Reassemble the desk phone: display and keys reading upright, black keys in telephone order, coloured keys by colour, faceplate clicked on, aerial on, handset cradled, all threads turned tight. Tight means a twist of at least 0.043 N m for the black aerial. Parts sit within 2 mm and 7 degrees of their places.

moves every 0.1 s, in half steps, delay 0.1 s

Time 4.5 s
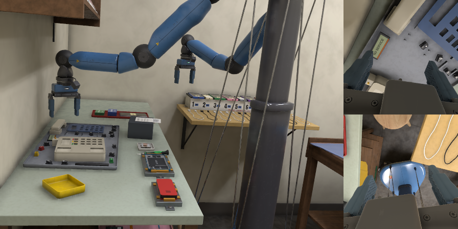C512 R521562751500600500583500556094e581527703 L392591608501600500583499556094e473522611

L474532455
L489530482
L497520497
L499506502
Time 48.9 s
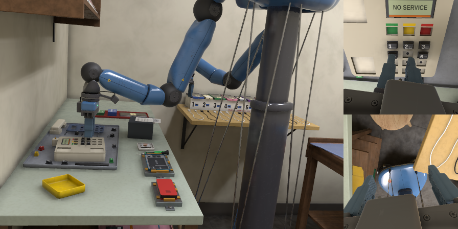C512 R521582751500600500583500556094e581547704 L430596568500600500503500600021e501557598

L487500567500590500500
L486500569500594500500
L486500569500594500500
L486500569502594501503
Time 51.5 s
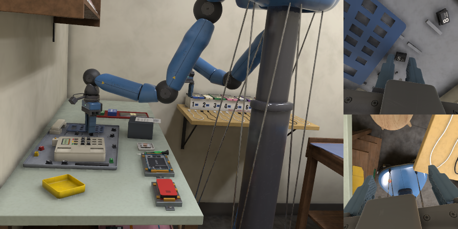C512 R521582751500600500583500556094e581547704 L419608622500600500557500418024e498556614

hold
hold
hold
hold
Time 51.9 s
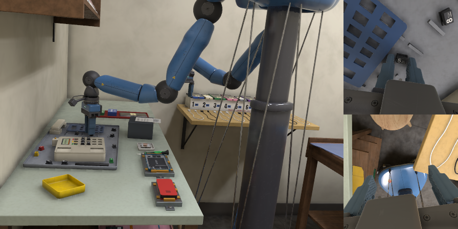C512 R521582751500600500583500556094e581547704 L419610622500600500557500418024e498556614

hold
L501492498
L501476498500498500496
L502464492500488500500
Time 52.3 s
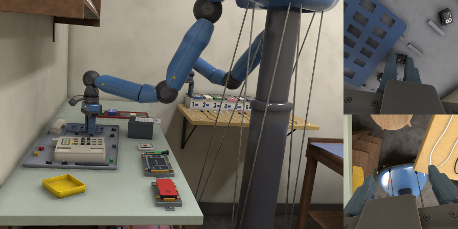C512 R521582751500600500583500556094e581547704 L419610622500600500556500417017e498556614

L506462481500470500500
L509468469500452500500
L509478461500442500500
L509486455500432500500
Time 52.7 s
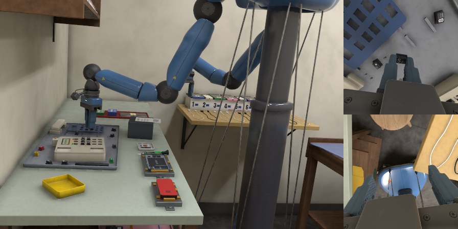C512 R521582751500600500583500556094e581547704 L419602619500600500569500428016e498557613

L511490447500420500500
L513492441500408500500
L516494438500402500500
L517494436501398498500
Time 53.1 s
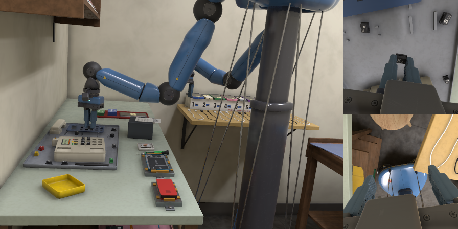C512 R521582751500600500583500556094e581547704 L422599606500600500599500487016e500557610

L517494434501398498500
L515494434498398499500
L515494434498398499500
L515494436500398500500
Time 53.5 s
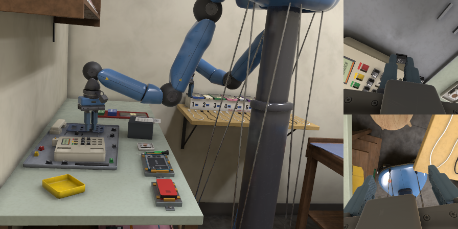C512 R521582751500600500583500556094e581547704 L426598592500600500579500561016e502558605

L515494436500398500500
L513494439498404499500
L514496446498416499500
L510502459500436500500
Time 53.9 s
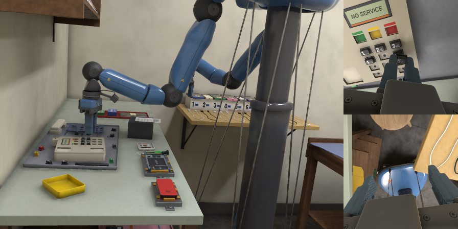C512 R521582751500600500583500556094e581547704 L429597577500600500513500599016e503558601

L505512474500460500500
L503512488500480500500
L501506496500492500500
hold
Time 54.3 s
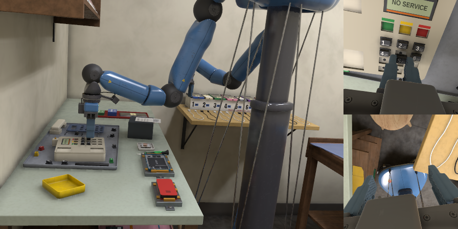C512 R521582751500600500583500556094e581547704 L430598571500600500479500598016e503557599

hold
hold
L500508500
L500514500
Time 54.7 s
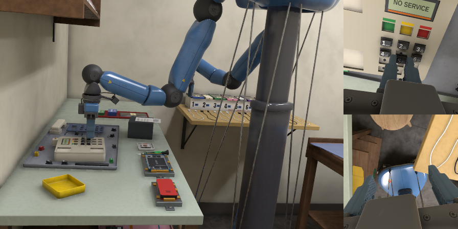C512 R521582751500600500583500556094e581547704 L430599571500600500478500598016e503557599

L500512500
L501508498
L501508498
L500510500
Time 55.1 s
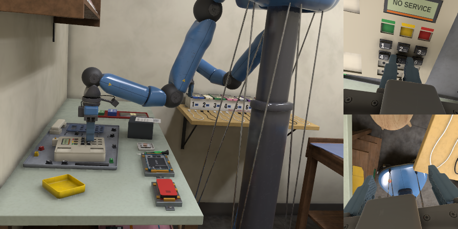C512 R521582751500600500583500556094e581547704 L430601571500600500478500598016e503558600

hold
hold
hold
hold
L500502500500500500510
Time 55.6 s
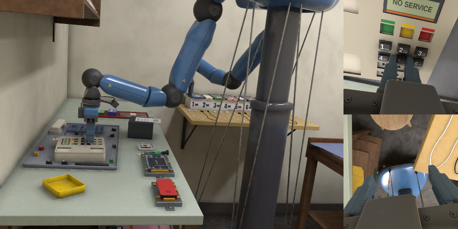C512 R521582751500600500583500556094e581547704 L430602571500600500478500598016e503558600

L500502500500500500505
hold
hold
hold
hold
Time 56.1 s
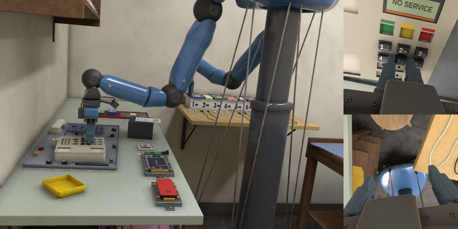C512 R521582751500600500583500556094e581547704 L430603571500600500478500598021e503558600

L500496500
L502484501
L509474505500498500500
L531480523500492500500
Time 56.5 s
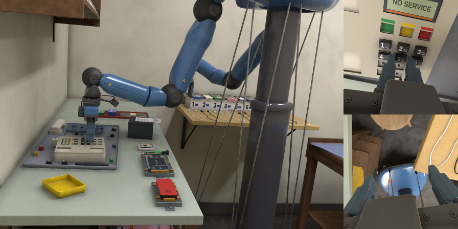C512 R521582751500600500583500556094e581547704 L430600571500600500478500598021e503558600

L556492543500486500503
L575498557500482500500
L578502560500480500500
L555516541500486500500
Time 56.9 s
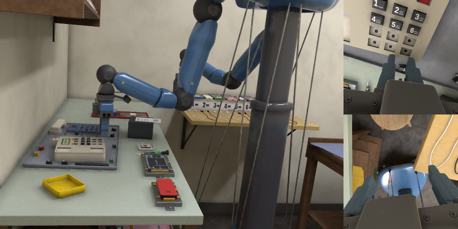C512 R521582751500600500583500556094e581547704 L443599581500600500467500594021e514561605

L527532520501494498500
L508536507
L502530501
L500516500
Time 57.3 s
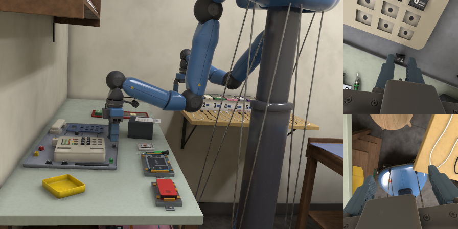C512 R521582751500600500583500556094e581547704 L449605585500600500463500593024e524562608

hold
hold
hold
hold
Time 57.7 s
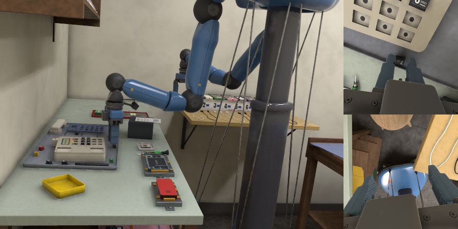C512 R521582751500600500583500556094e581547704 L449606586500600500463500593024e524563609

L498508499
L499514498
L501516498
L500516500500498500489
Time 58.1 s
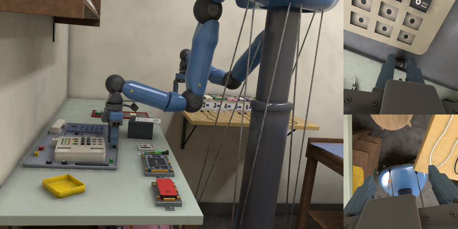C512 R521582751500600500583500556094e581547704 L449608585500600500463500593024e524563609

hold
hold
L500500500
hold
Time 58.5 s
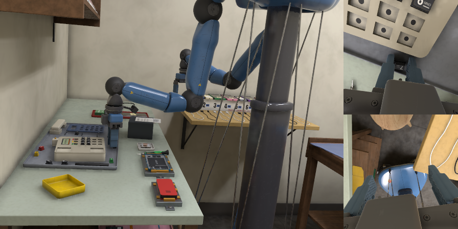C512 R521582751500600500583500556094e581547704 L449610585500600500462500592020e525563609

hold
L500498500
L500484500500500500496
L500466500
L499454496500488500500
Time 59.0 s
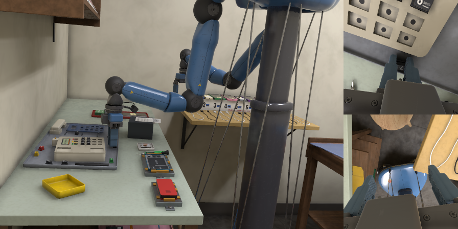C512 R521582751500600500583500556094e581547704 L449609585500600500462500592017e524563609

L498452493500474500500
L495466490500458500500
L492482485500442500500
L489492480500426500500
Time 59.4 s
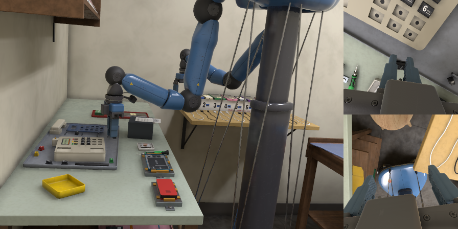C512 R521582751500600500583500556094e581547704 L448599584500600500445500583016e522562608

L489496480500416500500
L488498478500408500500
L486498475500402500500
L486500475500398500500
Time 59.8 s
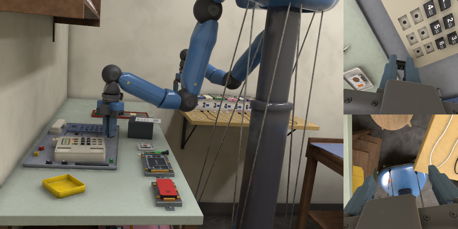C512 R521582751500600500583500556094e581547704 L446598579500600500406500534016e518562606

L486500475499398502500
L486498475499398502500
L488498478500398500500
L486500475500398500500
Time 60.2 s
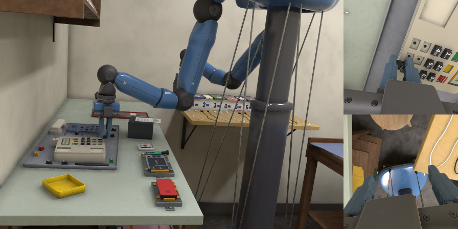C512 R521582751500600500583500556094e581547704 L443598574500600500410500457016e514561603

L486500475500398500500
L488500478500404500500
L488498478498410499500
L491500481498424499500
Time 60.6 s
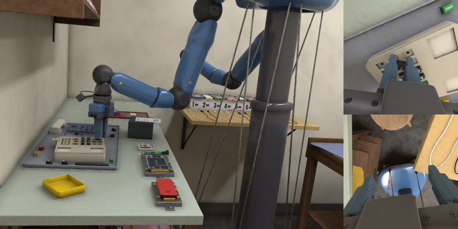C512 R521582751500600500583500556094e581547704 L440598569500600500465500406016e510560601

L492500485499440502500
L495502490500454500500
L496502493500466500500
L499500496500482500500
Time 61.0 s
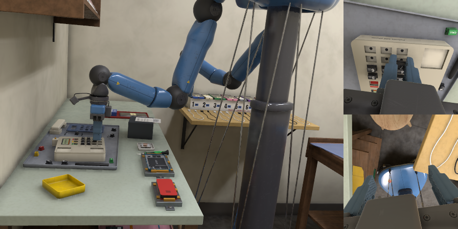C512 R521582751500600500583500556094e581547704 L438599565500600500514500401016e508559599

hold
hold
L500508500500500500500
L500514500500498500500
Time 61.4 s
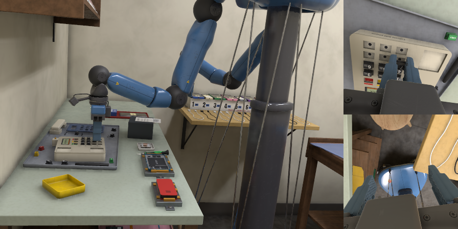C512 R521582751500600500583500556094e581547704 L438599565500600500522500402016e507559599

L500514500
L500510500
L502508501
L502508501
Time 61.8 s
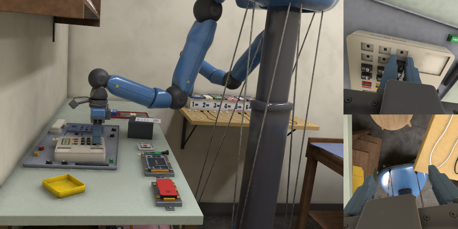C512 R521582751500600500583500556094e581547704 L437601565500600500523500403016e508559599

L500506500
hold
hold
L500502500500500500510
L500502500500500500505
